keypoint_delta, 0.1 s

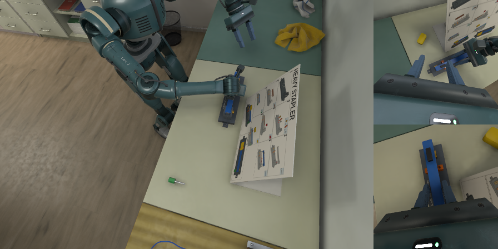R 128 785 589, 16 83 53, 96 0 -29, 32. L 187 614 715, 38 78 -49, -78 -1 -62, 54. Base. Camera 851, -10 88 47, 99 11 0

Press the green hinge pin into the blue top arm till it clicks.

R501500501493500501507500497 L500500500 B500500500
